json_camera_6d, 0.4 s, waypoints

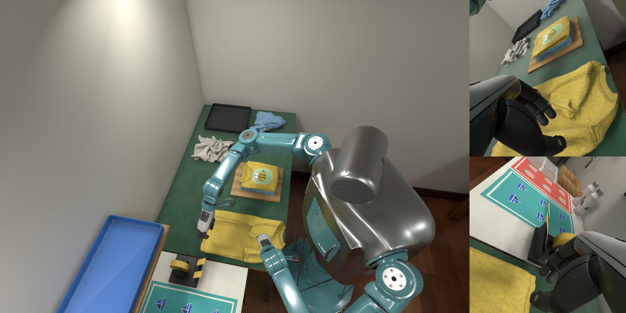R -115 331 1135, 5 62 78, -50 70 -51, 24, tips 15 27 124, 21 66 125, 4 66 125. L 128 388 1073, 6 62 78, 30 74 -61, 27, tips 15 -26 124, 21 -68 125, 4 -68 125. Base. Camera 1195, -5 -62 -78
{"right": {"position": [-0.115, 0.331, 1.135], "rotation": [0.863, 0.366, -0.349, -0.502, 0.695, -0.514], "gripper": 0.024, "thumb": [0.015, 0.027, 0.124], "index": [0.021, 0.066, 0.125], "middle": [0.004, 0.066, 0.125]}, "left": {"position": [0.128, 0.388, 1.073], "rotation": [0.952, -0.273, 0.141, 0.301, 0.737, -0.605], "gripper": 0.027, "thumb": [0.015, -0.026, 0.124], "index": [0.021, -0.068, 0.125], "middle": [0.004, -0.068, 0.125]}, "base": [0.000, 0.000, 0.000]}

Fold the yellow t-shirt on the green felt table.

{"right": {"position": [-0.134, 0.379, 1.135], "rotation": [0.926, 0.263, -0.270, -0.373, 0.740, -0.559], "gripper": 0.022, "thumb": [0.015, 0.028, 0.124], "index": [0.021, 0.066, 0.125], "middle": [0.004, 0.066, 0.125]}, "left": {"position": [0.065, 0.387, 1.092], "rotation": [0.767, -0.527, 0.366, 0.639, 0.583, -0.502], "gripper": 0.027, "thumb": [0.015, -0.026, 0.124], "index": [0.021, -0.068, 0.125], "middle": [0.004, -0.068, 0.125]}, "base": [0.000, 0.000, 0.000]}
